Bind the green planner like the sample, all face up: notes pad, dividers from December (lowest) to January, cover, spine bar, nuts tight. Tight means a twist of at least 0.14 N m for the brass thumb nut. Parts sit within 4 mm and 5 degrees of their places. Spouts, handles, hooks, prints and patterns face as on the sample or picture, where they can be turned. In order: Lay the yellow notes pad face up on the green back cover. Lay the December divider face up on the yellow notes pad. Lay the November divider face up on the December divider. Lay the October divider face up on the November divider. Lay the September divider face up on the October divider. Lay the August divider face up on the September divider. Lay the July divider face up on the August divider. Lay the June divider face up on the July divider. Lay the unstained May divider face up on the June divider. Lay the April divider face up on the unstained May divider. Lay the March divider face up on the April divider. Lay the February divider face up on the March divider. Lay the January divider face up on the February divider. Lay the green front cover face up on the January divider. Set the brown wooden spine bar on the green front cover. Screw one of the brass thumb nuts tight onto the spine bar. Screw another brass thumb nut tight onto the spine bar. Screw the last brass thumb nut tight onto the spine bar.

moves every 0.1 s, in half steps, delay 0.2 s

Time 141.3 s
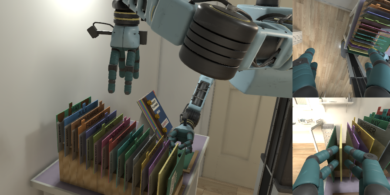C519 R536633485465521409407500536010t519487631i519513631m481514631r481486631e584564576 L489550421500600500511500599112t519566631i519434631m481434631r481566631e526515357

Ri500503501
Rt499497501
Ri500503501 L503498497
hold
Rt500496501
Ri500504501
hold
Rt500496501
hold
Rt500503501i500496501m500495500r500505500
Rt500504500i500496500
Rt500505500i500495500m500495500r500505500
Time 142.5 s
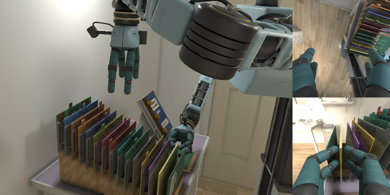C519 R536633485465521409407500536011t518487631i519514631m481514631r481486631e584564576 L489550420500600500511500599112t519566631i519434631m481434631r481566631e526515357

Rt500506500i500494500m500495500r500505500 L504500499
Rt500505500i500495500m500495500r500505500
Rt500504498i500493497m500493497r500507497
Rt500512493i500479488m500480489r500520489
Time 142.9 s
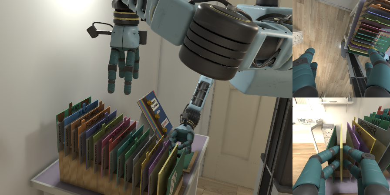C519 R536633485465521409407500536003t518491631i519510632m481510631r481490631e584564576 L489550420500600500511500599112t519566631i519434631m481434631r481566631e526515357

Rt500520487i500468478m500469479r500531479
R502494499t500522486i500467476m500467476r500533476
R502484499m500468477r500532477
R502466499i500468477
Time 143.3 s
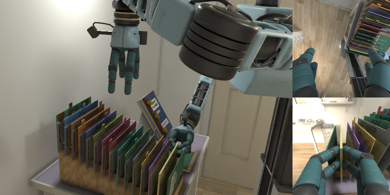C519 R536633485465521409407500536000t518493631i519508631m481508631r481493631e584564576 L489550420500600500511500599112t519566631i519434631m481434631r481566631e526515357

R503442501
R503418503
R505396507
R506380511
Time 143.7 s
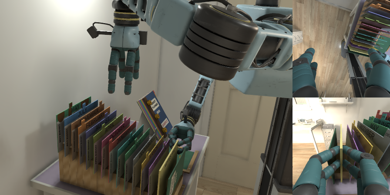C519 R535629485465521409407500536000t518493630i519507631m481507631r481493631e584561579 L489550420500600500511500599112t519566631i519434631m481434631r481566631e526515357

R509370514
R510368518
R511370519496502499500
R513386525491504499500
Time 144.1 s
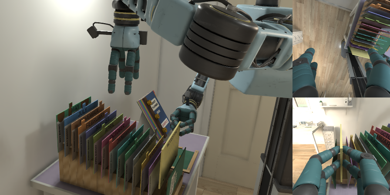C519 R536609487465522409407500536000t518493630i519507631m481507631r481493631e587548586 L489550420500600500511500599112t519566631i519434631m481434631r481566631e526515357

R519410529486508496500
R524440538479514495500
R529468547471520491500
R532490555466526488500
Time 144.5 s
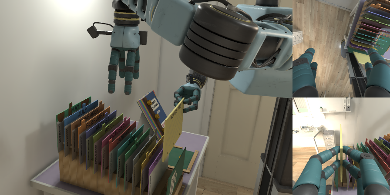C519 R538589491463520409408502538000t518493630i519507631m481507631r481493631e591531591 L489550420500600500511500599112t519566631i519434631m481434631r481566631e526515357

R532504557464528487500
R535510558464530487500
R535510558464530487500
R534510556466530487500
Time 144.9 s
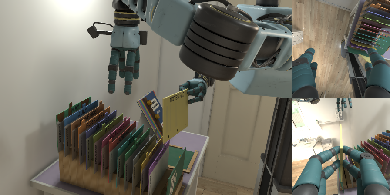C519 R543585499452508413414516549000t518493630i519507631m481507631r481493631e593523592 L489550420500600500511500599112t519566631i519434631m481434631r481566631e526515357

R533512552466528487500
R533516546464528487500
R531518540464528487500
R530520536463530485500
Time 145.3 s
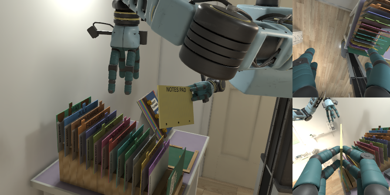C519 R548587509438495422425533558000t518493630i519507631m481507631r481493631e594525591 L489550420500600500511500599112t519566631i519434631m481434631r481566631e526515357

R526522533465530485500
R526522533466530487500
R528522531466528487500
R528522531464528487500
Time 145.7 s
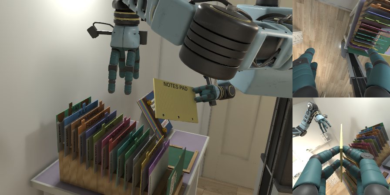C519 R552590517424487436439552560000t518493630i519507631m481507631r481493631e595531591 L489550420500600500511500599112t519566631i519434631m481434631r481566631e526515357

R525522529463528485500t500520488
R524524528463530485500
R522528526466530487500
R518538521466530487500
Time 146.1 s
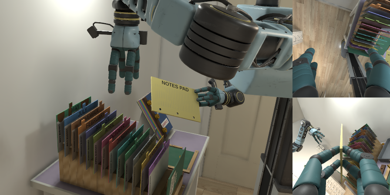C519 R556593523414482453455569557000t518493630i519507631m481507631r481493631e597539589 L489550420500600500511500599112t519566631i519434631m481434631r481566631e526515357

R513546514466528487500
R510554509466528487500
R506558506466528487500
R506562506465530485500
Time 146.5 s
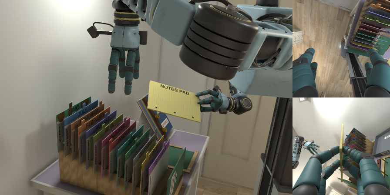C519 R559599528406482472470583547000t518493630i519507631m481507631r481493631e600547585 L489550420500600500511500599112t519566631i519434631m481434631r481566631e526515357

R506564506465530485500
R505572507465528485500e507558459
R505584509466528487500
R503596509468526488500
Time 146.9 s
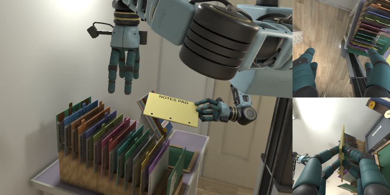C519 R560610529401487492485593533000t518492630i519507630m481507631r481493631e603557579 L489550420500600500511500599112t519566631i519434631m481434631r481566631e526515357

R503606509473524488500
R505602507479518488500
R504590505487512492500
R503568503
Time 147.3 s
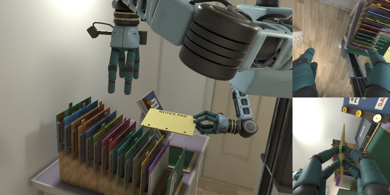C519 R560626532401494510495599516000t518492630i519507630m481507631r481493631e604568570 L489550420500600500511500599112t519566631i519434631m481434631r481566631e526515357

R503546501497504497500
R502526499
hold
hold
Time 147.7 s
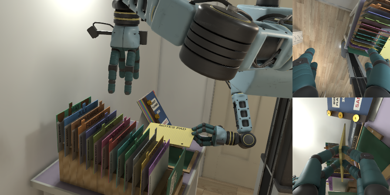C519 R560640532401498515499600510000t518492630i519507630m481507630r481493631e605575562 L489550420500600500511500599112t519566631i519434631m481434631r481566631e526515357

hold
hold
hold
hold
R504498501
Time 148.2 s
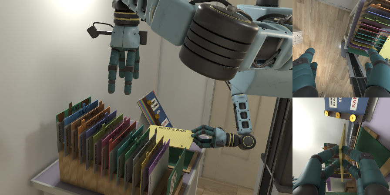C519 R560641532401499516500600509000t518492630i519507630m481507630r481493631e605576561 L489550420500600500511500599112t519566631i519434631m481434631r481566631e526515357

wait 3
R501500496
R498502488501498502500
R495506480
R493508475
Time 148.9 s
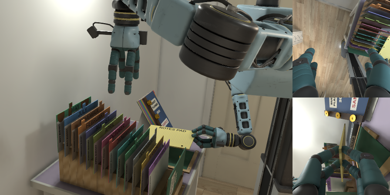C519 R560641532401499516500600509000t518492630i519507630m481507630r481493631e605576561 L489550420500600500511500599112t519566631i519434631m481434631r481566631e526515357

R493510475
R493512479500498500500
R495512487
R500514494
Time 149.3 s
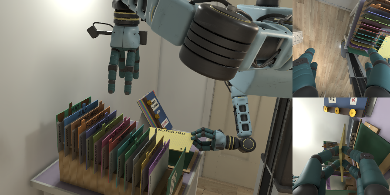C519 R559643528401498515500600510000t518492630i519507630m481507630r481493631e605578558 L489550420500600500511500599112t519566631i519434631m481434631r481566631e526515357

R502514499
R503514501
R502514499
R502514499e490510484
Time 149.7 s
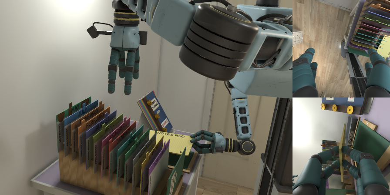C519 R559645527401499514500600510000t518492630i519507630m481507630r481493631e604579556 L489550420500600500511500599112t519566631i519434631m481434631r481566631e526515357

R502514499
R500516500498500501500
R503520501496500499500
R501524502492502501500
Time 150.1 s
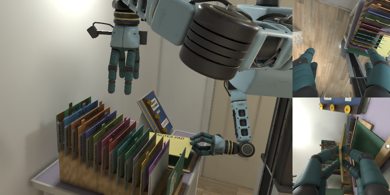C519 R558648527401499514500600510000t518492630i519507630m481507630r481493631e603581553 L489550420500600500511500599112t519566631i519434631m481434631r481566631e526515357

R501526502489502500500
R500526500487502498500
R500522500486500490500
R500516500487500481500
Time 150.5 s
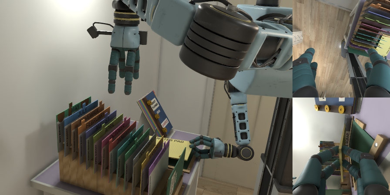C519 R558652527401499515500600505000t518492630i519507630m481507630r481493631e603583549 L489550420500600500511500599112t519566631i519434631m481434631r481566631e526515357

R499510503488500470500
R499506504490500465500i500470479r500533476
R499500503491500467500
R501498502493500475500
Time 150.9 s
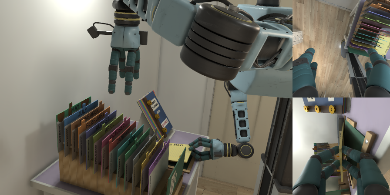C519 R558655527402513515513599497000t518492630i519506630m481507630r481493631e603581552 L489550420500600500511500599112t519566631i519434631m481434631r481566631e526515357

R500496500 L502498499
hold
Rt500520489i500468477r500532477
hold
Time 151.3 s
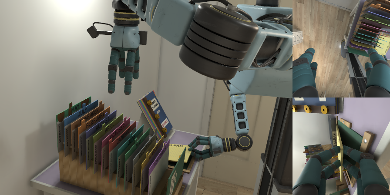C519 R558655527405527514526596494000t518493630i519507631m481508631r481493630e604576560 L489550420500600500511500599112t519566631i519434631m481434631r481566631e526515357

hold
R502500499499500498500t500515492i500475484m500474484r500525484
Rt500505498i500491496m500491496r500509496
Rt500499500i500501500m500501500r500499500
Rt500497500i500503500m500503500r500497500
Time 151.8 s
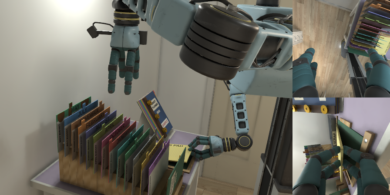C519 R558655527405527514527596494000t518493630i519508631m481508631r481493630e604576560 L489550420500600500511500599112t519566631i519434631m481434631r481566631e526515357

Rt500496500i500503500m500504500r500496500
Ri500502499
hold
hold
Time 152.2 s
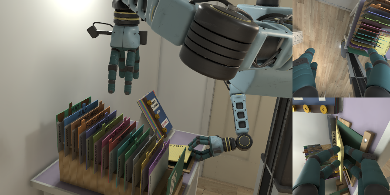C519 R558655527405528514527596493007t518489630i519512631m481512631r481490630e604576561 L489550420500600500511500599112t519566631i519434631m481434631r481566631e526515357

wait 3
R506500500
R511498496
R521498493
R528496490
R535490486503498501500
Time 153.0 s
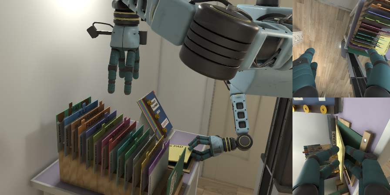C519 R558655527405528514527596493009t518488630i519513631m481513631r481488631e604576561 L489550420500600500511500599112t519566631i519434631m481434631r481566631e526515357

R539480484505496502500i500498500
R533458484511490507500e505490513
R523436488515484512500t500499500i500501500r500498500
R507416491522478516500t500498501m500501500
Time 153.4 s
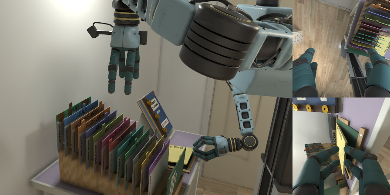C519 R564654525405527514527596495009t518488630i519513631m481513631r481488631e606576560 L489550420500600500511500599112t519566631i519434631m481434631r481566631e526515357

R495406491526474519500r500498500
R483408489530472519500
R476418487531470521500t500499500i500501500
R470426487531470523500t500499500
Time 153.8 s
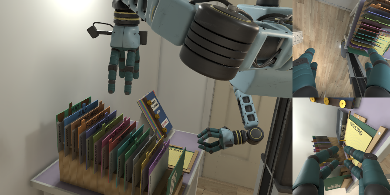C519 R566641523402520505520598508011t518487631i519513631m481514631r481487631e606571566 L489550420500600500511500599112t519566631i519434631m481434631r481566631e526515357

R466432487531468523500r500499500
R464436487531468523500
R463436485531468521500
R463438485531470521500
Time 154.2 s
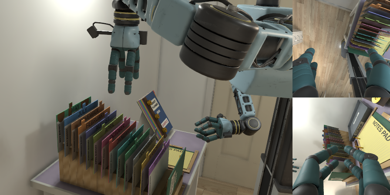C519 R561627520401509490506596528013t518486631i519514631m481514631r481486631e603565574 L489550420500600500511500599112t519566631i519434631m481434631r481566631e526515357

R465436485531470521500
R466436487531470521500
R466436487531468521500
R464436487531468521500
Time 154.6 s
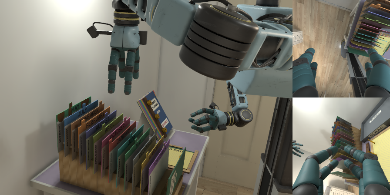C519 R554616517404501473488589545013t518485631i519514631m481514631r481485631e600557580 L489550420500600500511500599112t519566631i519434631m481434631r481566631e526515357

R463438485531470521500
R463444485531470521500
R464454483531470521500
R462470483531470521500
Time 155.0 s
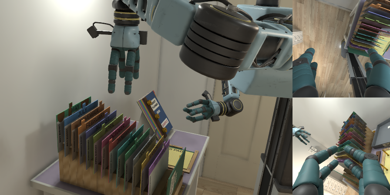C519 R548605515410496456469576557013t518485631i519514631m481514631r481485631e596547586 L489550420500600500511500599112t519566631i519434631m481434631r481566631e526515357

R462484482531470521500
R462496482530470519500
R462504482530470519500
R460508482530470519500
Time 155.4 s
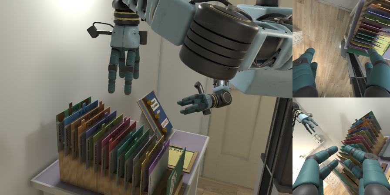C519 R541599511420495440450560562013t518485631i519514631m481514631r481485631e594540589 L489550420500600500511500599112t519566631i519434631m481434631r481566631e526515357

R459508480532470519500
R459508480532470519500
R461508480532470519500
R459508480532470519500
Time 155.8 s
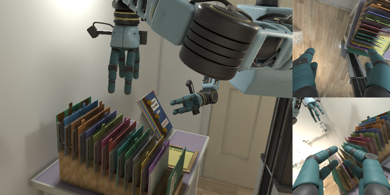C519 R534600508433499426432542560013t518485631i519514631m481514631r481485631e591540589 L489550420500600500511500599112t519566631i519434631m481434631r481566631e526515357

R459508480532470519500
R459508478532470519500
R460508478530470519500
R463514479527474518500
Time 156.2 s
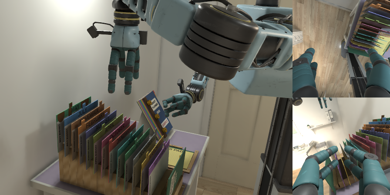C519 R527602504447507415418523553013t518485631i519514631m481514631r481485631e588540589 L489550420500600500511500599112t519566631i519434631m481434631r481566631e526515357

R466522482525478517500
R475538483519482512500
R484550484513488508500
R492560484e468538481
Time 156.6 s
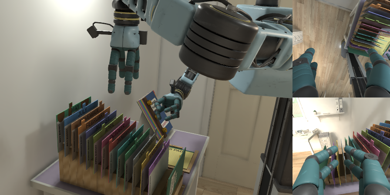C519 R521605500460517410409505541013t518485631i519514631m481514631r481485631e583543588 L489550420500600500511500599112t519566631i519434631m481434631r481566631e527515357

R495560485
R497554484502500499500
R496546482
R496540482
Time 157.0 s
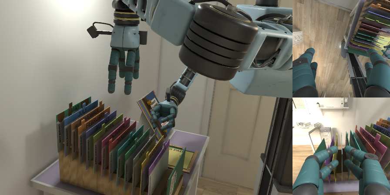C519 R518614498465520409407500536013t518485631i519514631m481514631r481485631e577549585 L489550420500600500511500599112t519566631i519434631m481434631r481566631e527515356

R495536480
R496530482
R497526484
R498518488
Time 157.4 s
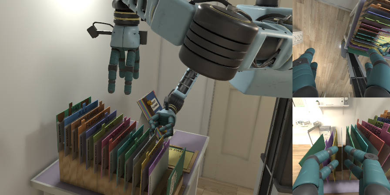C519 R517622495465520409407500536013t518485631i519514631m481514631r481485631e575555581 L489550420500600500511500599112t519566631i519434631m481434631r481566631e527515356

R499512492
hold
R501504497
hold
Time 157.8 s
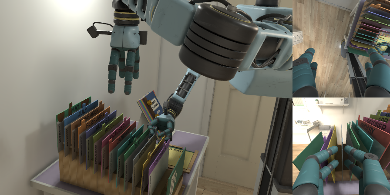C519 R516626493465521409407500536013t519486631i519514631m481514631r481485631e573558579 L489550420500600500511500599112t519566631i519434631m481434631r481566631e527515356

hold
Rt500498501
Rt500503501i500496501m500494500r500504501
hold
Rt500504500i500495500r500504500
